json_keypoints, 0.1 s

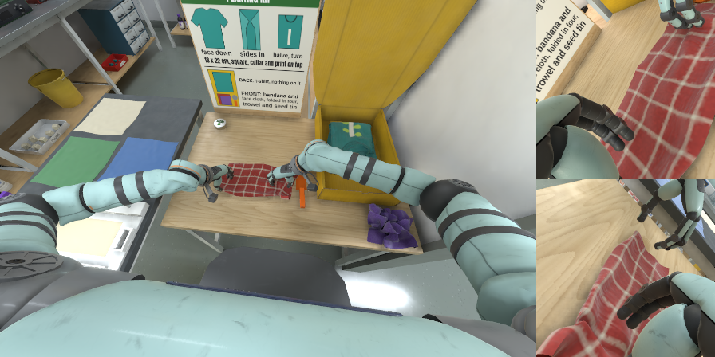R 421 5 825, 0 -1 -100, 8 100 -1, 44, tips 13 11 105, 18 68 105, 4 68 105. L 399 204 835, 0 0 -100, -92 39 0, 44, tips 13 -11 104, 18 -68 105, 3 -68 106. Base. Head 7 55. Camera 100 9 1411, 50 7 -86, 12 -99 -1
{"right": {"points": [421.8, 6.5, 944.9, 419.0, -26.7, 825.2, 423.9, 37.6, 824.6], "thumb": [12.8, 10.8, 104.6], "index": [17.6, 67.8, 105.4], "middle": [3.8, 67.8, 104.9]}, "left": {"points": [399.1, 203.9, 955.2, 370.0, 216.2, 835.2, 428.8, 191.5, 835.3], "thumb": [12.7, -11.3, 104.2], "index": [17.7, -67.9, 105.4], "middle": [3.0, -67.6, 105.8]}, "base": [0.0, 0.0, 0.000], "head": [0.116, 0.968]}

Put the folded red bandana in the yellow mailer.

{"right": {"points": [432.3, 13.4, 952.4, 428.7, -18.9, 832.4, 434.7, 45.6, 832.3], "thumb": [12.8, 10.9, 104.6], "index": [18.0, 68.0, 105.3], "middle": [3.9, 67.9, 104.9]}, "left": {"points": [398.5, 193.5, 959.6, 371.1, 209.6, 839.6, 426.2, 176.8, 839.7], "thumb": [12.2, -10.2, 104.2], "middle": [3.1, -67.6, 105.7]}, "base": [0.1, 0.1, 0.000]}
